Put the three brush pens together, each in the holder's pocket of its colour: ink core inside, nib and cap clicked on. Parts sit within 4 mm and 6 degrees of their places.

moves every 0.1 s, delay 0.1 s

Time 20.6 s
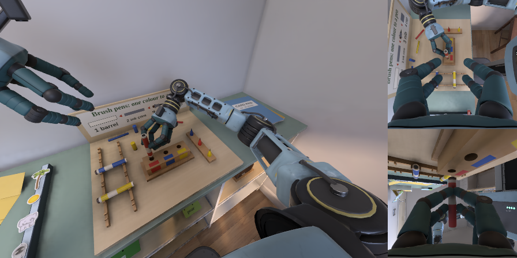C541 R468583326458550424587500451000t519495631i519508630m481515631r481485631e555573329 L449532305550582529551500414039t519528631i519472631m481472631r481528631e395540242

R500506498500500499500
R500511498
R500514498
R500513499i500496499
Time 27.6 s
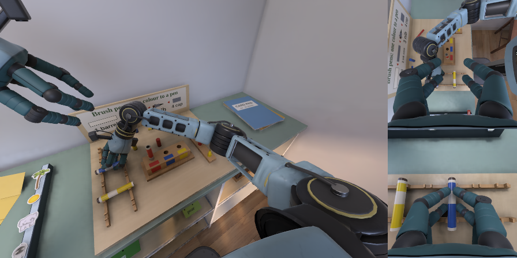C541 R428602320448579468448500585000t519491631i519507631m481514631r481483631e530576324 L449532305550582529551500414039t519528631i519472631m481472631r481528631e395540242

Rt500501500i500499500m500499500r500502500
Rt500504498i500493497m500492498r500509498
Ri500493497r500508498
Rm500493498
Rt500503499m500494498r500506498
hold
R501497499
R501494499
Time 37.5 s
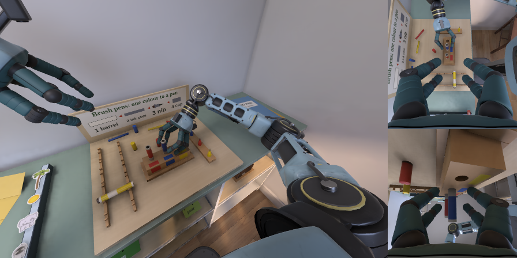C541 R480593332446563444572500430048t519469631i519534631m481529631r481470631e574574325 L449532305549582529551500414039t519528631i519472631m481472631r481528631e395540242

R506491505
R512480509502498502500
R517466512505495505500
R516458505513488511500
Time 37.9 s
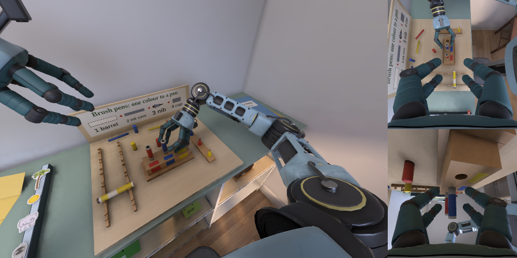C541 R481590334446563444572500430044t519470631i519530631m481529631r481470631e574574325 L449532305550582529551500414039t519528631i519472631m481472631r481528631e395540242

R511456492521480518500
R502462477528472523500
R494470467533468526500
R487478462534466527500
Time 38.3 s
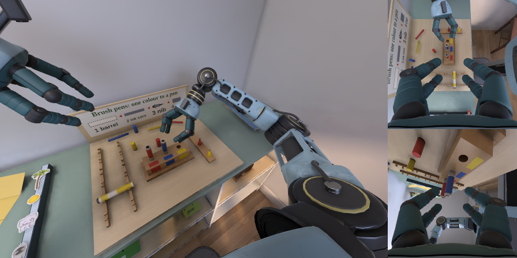C541 R485579334445564446579519442044t519470631i519530631m481529631r481470631e576570325 L449532305550582529551500414039t519528631i519472631m481472631r481528631e395540242

R482484460535465527500
R478488461535464526500
R475491462535463525500
R473494463535463525500
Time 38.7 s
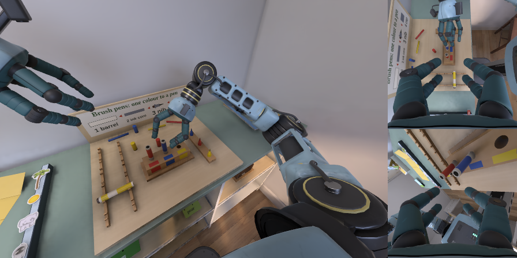C541 R480572322445569452580559493044t519470631i519530631m481529631r481470631e574571326 L449532305550582529551500414039t519528631i519472631m481472631r481528631e395540242

R471497464535462524500
R469500466535462524500
R467503469535462523500
R466507471534462522500
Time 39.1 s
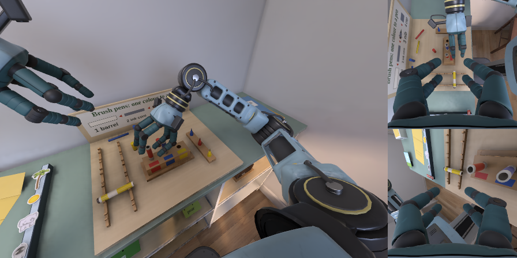C541 R471571311446572457554569547044t519470631i519530631m481529631r481470631e565572328 L449532305549582529551500414039t519528631i519472631m481472631r481528631e395540242

R464511473534461521500
R463515476534461520500
R462520478534460520500
R462526482534461519500
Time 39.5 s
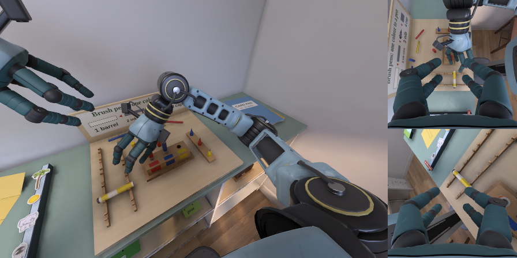C541 R460574303446575461511552585044t519470631i519530631m481529631r481470631e553574329 L449532305549582529551500414039t519528631i519472631m481472631r481528631e395540242

R463532485532463518500
R466536488528467515500
R472537491523473512500
R480534493517481508500
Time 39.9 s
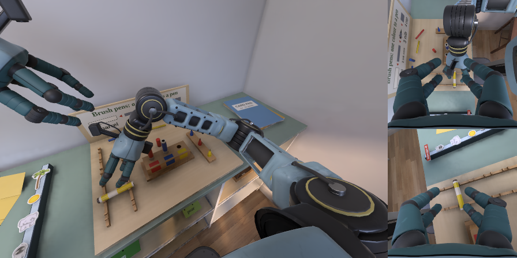C541 R449582298447577466471522593044t519470631i519530631m481529631r481470631e544576327 L449532305549582529551500414039t519528631i519472631m481472631r481528631e395540242

R487528496511488505500
R493520497506494503500
R497513499
hold
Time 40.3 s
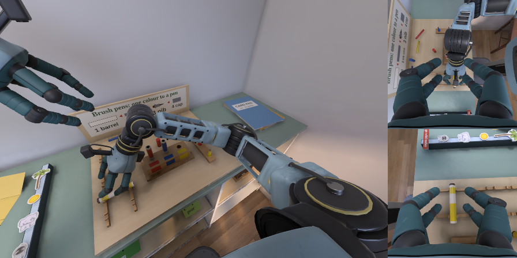C541 R443592296447579469451502587044t519470631i519530631m481529631r481470631e541579326 L449532305550582529551500414039t519528631i519472631m481472631r481528631e395540242

hold
hold
hold
hold
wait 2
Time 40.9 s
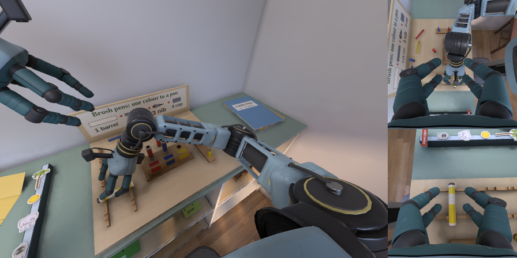C541 R442594296447579469450500586044t519470631i519530631m481529631r481470631e541580326 L449532305550582529551500414039t519528631i519472631m481472631r481528631e395540242

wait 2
R502506499500499500500t500506500i500495500m500495500r500505500
R502513499
R502519499500498500500t500506500m500495500r500505500
R501520499t500506500i500495500m500495500r500505500
R501516499t500506500i500495500m500495500r500505500
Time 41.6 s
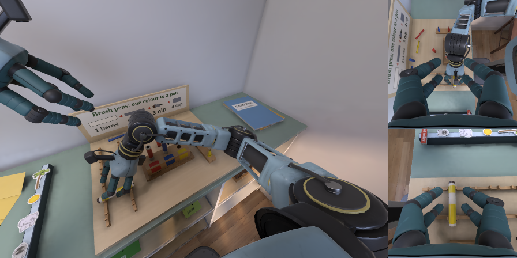C541 R442597296447579468449500586034t519475631i519526631m481525631r481474631e542581325 L449532305550582529551500414039t519528631i519472631m481472631r481528631e395540242

R501511499t500506500i500495500m500495500r500505500
R501506499t500506500i500495500m500495500r500505500
Rt500506500i500495500m500495500r500505500
Rt500506500i500495500m500495500r500505500
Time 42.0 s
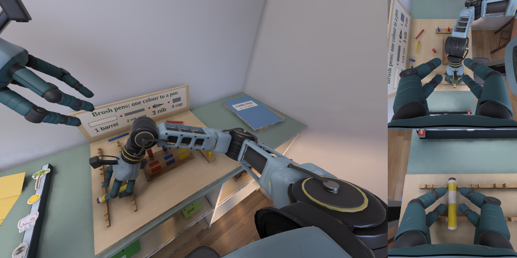C541 R442602296447579468448500585022t519483631i519521631m481520631r481480631e543583324 L449532305550582529551500414039t519528631i519472631m481472631r481528631e395540242

Rt500506500i500495500m500495500r500505500
Rt500506500i500495500m500495500r500505500
Rt500506500i500495500m500495500r500505500
Rt500506500i500495501m500500499r500500499
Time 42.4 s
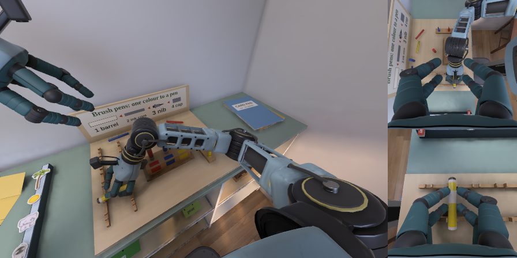C541 R442602296447579468448500585009t519490632i519515631m481515631r481485631e543583324 L449532305550582529551500414039t519528631i519472631m481472631r481528631e395540242

Ri500495500m500500499r500500499
Ri500495500
Ri500494500
Ri500494500
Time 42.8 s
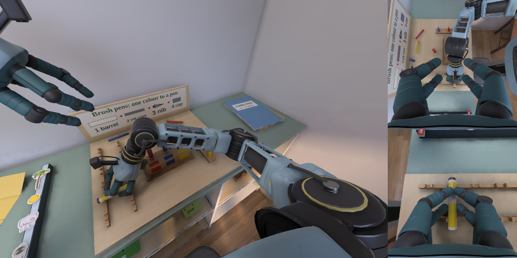C541 R442602296447579468448500585000t519495632i519510631m481515631r481484631e543583324 L449532305550582529551500414039t519528631i519472631m481472631r481528631e395540242

Rt500505497i500495497m500494498r500505498
Rt500505497
Rt500506498i500495497r500506499
Rr500505499
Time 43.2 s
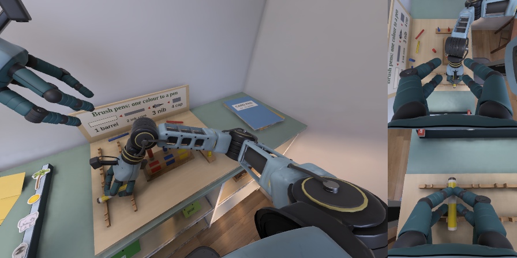C541 R442602296447579468448500585000t519496631i519508631m481514631r481485631e543583324 L449532305550582529551500414039t519528631i519472631m481472631r481528631e395540242

R501498499
R501495499i500494498
R500488499
R500479500499501500500t500503498i500495497
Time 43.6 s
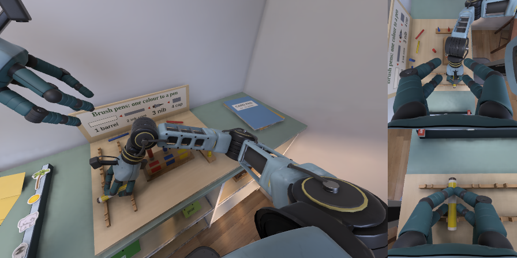C541 R442602296447579468448500585000t519497631i519509631m481514631r481485631e543583325 L449532305550582529551500414039t519528631i519472631m481472631r481528631e395540242

R501467507495507498500
R502456515490514495500
R504451527484523492500i500495498
R506452537478529490500
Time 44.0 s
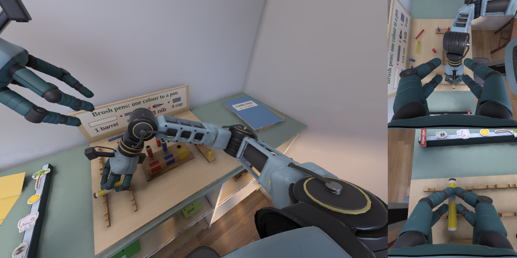C541 R442595297447578468451503587000t519497631i519509631m481514631r481485631e542580326 L449532305550582529551500414039t519528631i519472631m481472631r481528631e395540242

R509458544474534488500
R512464547472537487500t500502498
R516469547470538487500i500495498
R519474545470539486500t500502499
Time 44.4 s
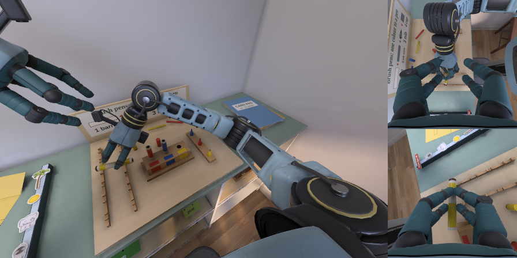C541 R444581309445577466481528594000t519497631i519510631m481514631r481485631e542574328 L449532305550582529551500414039t519528631i519472631m481472631r481528631e395540242

R522478543469539486500i500496498
R524482541468539485500
R527485538467539485500
R530488535466538484500
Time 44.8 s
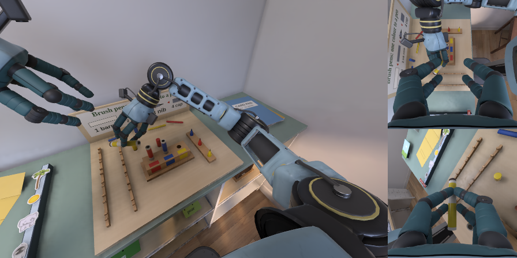C541 R451572325442573465530560574000t519496631i519509631m481514631r481485631e547570330 L449532305550582529551500414039t519528631i519472631m481472631r481528631e395540242

R532490531466538484500
R534493527465538483500
R537496523465538483500
R539499519464538482500
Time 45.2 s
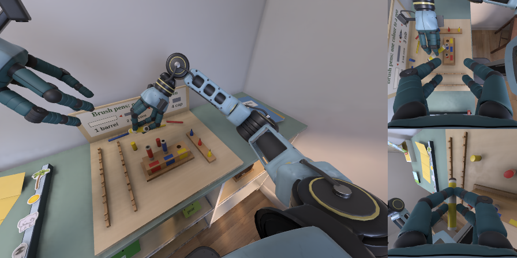C541 R460569335439570463564571529000t519496631i519509630m481514631r481485631e555569330 L449532305550582529551500414039t519528631i519472631m481472631r481528631e395540242

R541501514464537482500t500502499
R542504510464536482500
R543507506463535482500
R544511502463535482500
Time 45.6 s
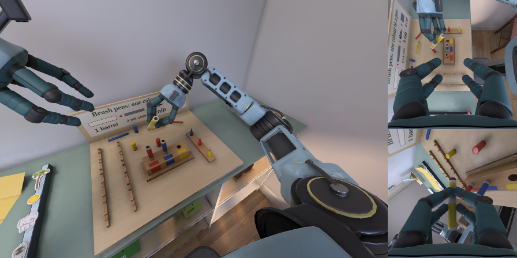C541 R473569341436567462577558473000t519496631i519509630m481514631r481485631e566569328 L449532305550582529551500414039t519528631i519472631m481472631r481528631e395540242

R543516498464533483500
R541521495466531484500
R534526493471526486500
R526528493476521488500
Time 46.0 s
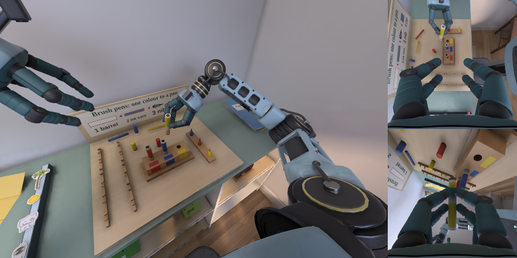C541 R486573341433563460566525429000t519496631i519509630m481514631r481485631e581569323 L449532305550582529551500414039t519528631i519472631m481472631r481528631e395540242

R517526494484513492500
R509521496490508495500i500497499
R504514497
R502508498
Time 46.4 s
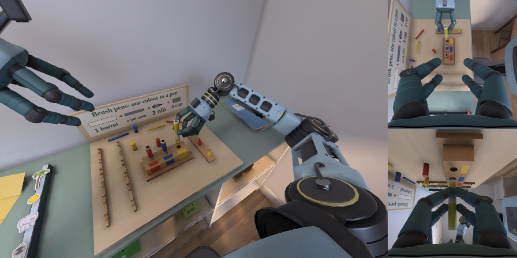C541 R492581340432561460553502415000t519496631i519509630m481514631r481485631e589569318 L449532305550582529551500414039t519528631i519472631m481472631r481528631e395540242

hold
hold
hold
hold
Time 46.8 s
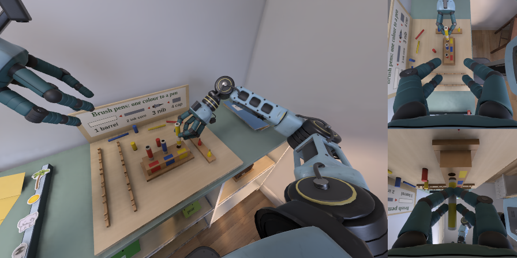C541 R493584339432561459551500414000t519496631i519509631m481514631r481485631e590569318 L449532305549582529551500414039t519528631i519472631m481472631r481528631e395540242

hold
hold
R499499498
hold
hold
R499499499
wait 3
R499502498501500499500
R497505497502500499500
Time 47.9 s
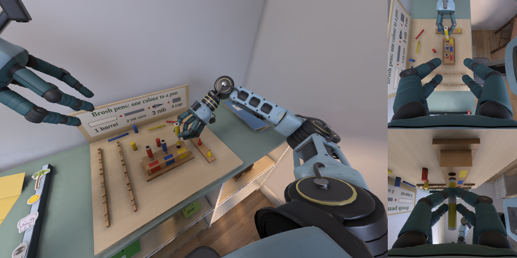C541 R493584339432561459551500414000t519496631i519509631m481514631r481485631e590569318 L449532305549582529551500414039t519528631i519472631m481472631r481528631e395540242

R497506497
R498506498
R499506499
R500507499
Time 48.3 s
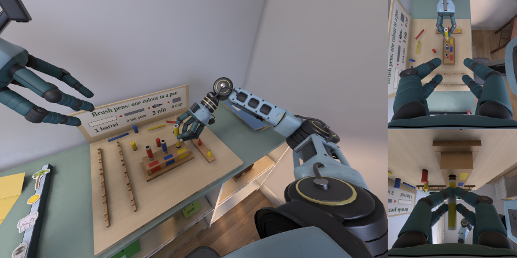C541 R492585339433562460551501414000t519496631i519509631m481514631r481485631e590569318 L449532305549582529551500414039t519528631i519472631m481472631r481528631e395540242

R500508499
R500510498
R500510498
R500510498
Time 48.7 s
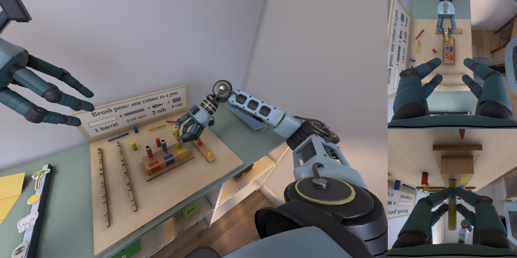C541 R492588339433562460551501414000t519496631i519509631m481514631r481485631e590570317 L449532305549582529551500414039t519528631i519472631m481472631r481528631e395540242

hold
hold
R500501499
hold
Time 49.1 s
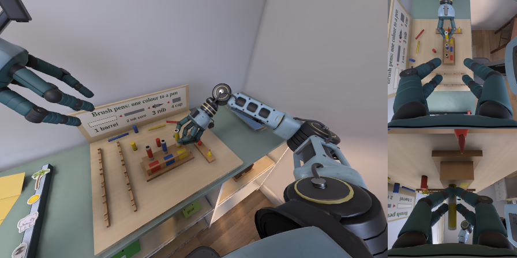C541 R492590339433562460551501414000t519496631i519509631m481514631r481485631e591571317 L449532305549582529551500414039t519528631i519472631m481472631r481528631e395540242

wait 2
Rt500499500i500499499m500496499r500504499
Rt500490501i500507500m500502500r500498500
Rt500480501i500515501m500508500r500492500
Rt500479500i500517501m500510500r500490500
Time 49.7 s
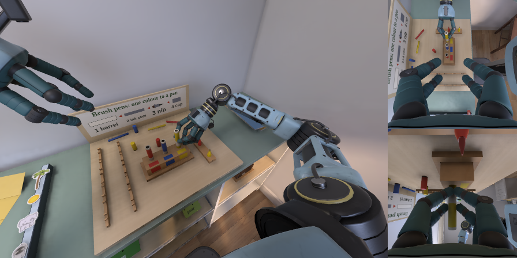C541 R492591339433562460551501414000t519494631i519510630m481515631r481485631e591571317 L449532305549582529551500414039t519528631i519472631m481472631r481528631e395540242

R500500499m500509500
Rt500494499i500506500
Rt500499500
hold
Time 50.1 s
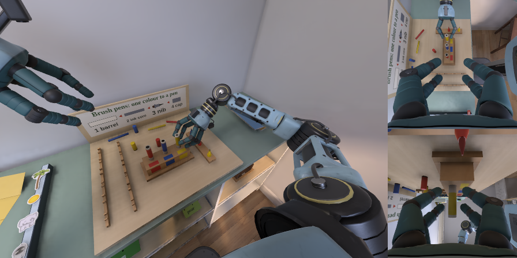C541 R492591339433562460551501414035t519474631i519526631m481524631r481476631e591571317 L449532305549582529551500414039t519528631i519472631m481472631r481528631e395540242

Ri500499500
hold
R502497500t500501500
R506493502
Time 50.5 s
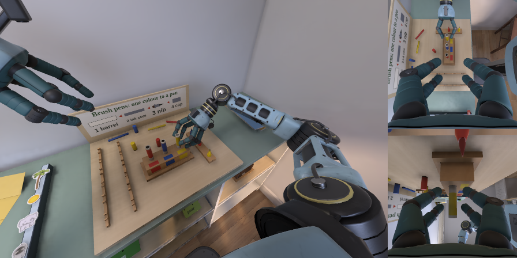C541 R492591339433562460551501414036t519474631i519526631m481525631r481475631e591571317 L449532305549582529551500414039t519528631i519472631m481472631r481528631e395540242

R512486505
R517479508
R517476509
R513478506
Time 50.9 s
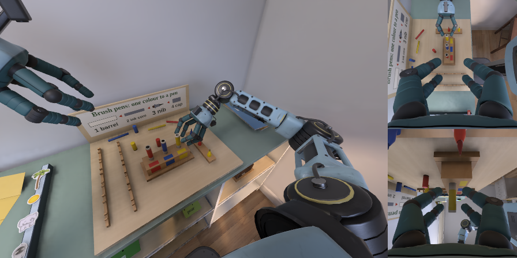C541 R495588341433562460551501414035t519475631i519526631m481525631r481475631e592569317 L449532305550582529551500414039t519528631i519472631m481472631r481528631e395540242

R507484503
R503490500
hold
R500497499
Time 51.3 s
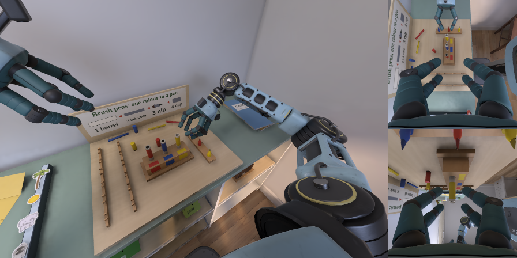C541 R498582342433562460551501414035t519475631i519526631m481525631r481475631e592567317 L449532305549582529551500414039t519528631i519472631m481472631r481528631e395540242

hold
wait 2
Rt500498501i500502501m500502501r500498501
Rt500488503i500511503m500512503r500488503
Rt500474503i500526503m500526503r500474503
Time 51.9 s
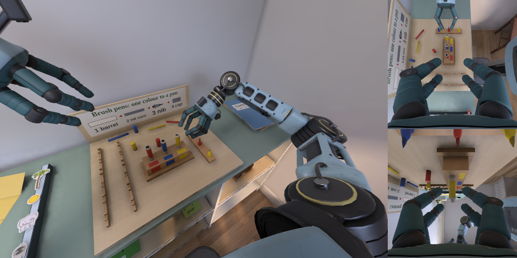C541 R498581343433562460551501414035t519474631i519526632m481526631r481475631e592567317 L449532305549582529551500414039t519528631i519472631m481472631r481528631e395540242

Rt500466500i500535500m500535500r500465500
Rt500471497i500531497m500531497r500469497
hold
hold
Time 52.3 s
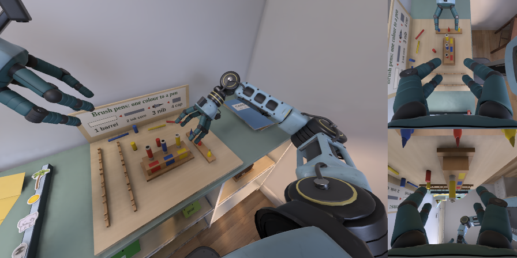C541 R498581343433562460551501414100t518441633i519557634m481557633r481443634e592567317 L449532305549582529551500414039t519528631i519472631m481472631r481528631e395540242

hold
hold
R495496503503499501500
R489492507507496502500
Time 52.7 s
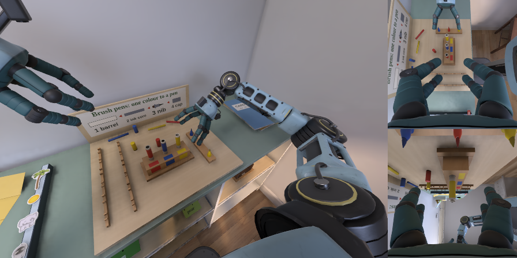C541 R498581343433562460551501414112t518434631i519566631m481566631r481434631e592567317 L449532305549582529551500414039t519528631i519472631m481472631r481528631e395540242

R480484514516492505500
R473476518525487507500
R468470522534483509500
R465466523540479509500
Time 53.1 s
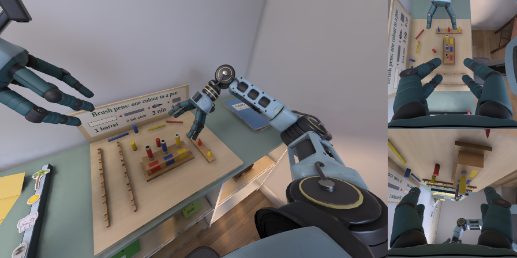C541 R493578346433565464557514419112t518434631i519566631m481566631r481434631e586568321 L449532305549582529551500414039t519528631i519472631m481472631r481528631e395540242

R463468524544476509500
R463472523547473508500
R463479522548472506500
R464486521548471504500
